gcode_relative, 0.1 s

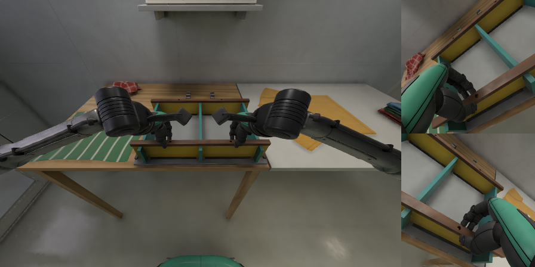R 480 -113 877, 4 6 -100, 100 -1 4, 12, tips 15 32 124, 24 59 124, 6 59 124, -10 43 56, -22 42 51. L 481 112 877, 3 -3 -100, -100 1 -3, 12, tips 13 -29 125, 23 -56 126, 5 -56 125, -10 -43 56, -22 -42 51. Base. Head 0 31. Camera 194 0 1198, 70 0 -71, 0 -100 0

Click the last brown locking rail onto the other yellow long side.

T1 G91 G1 X0.0 Y0.0 Z0.0 A0.0 B0.0 C0.0 S0.0
T2 G91 G1 X0.1 Y-0.4 Z0.4 A0.0 B0.0 C0.0 S0.3
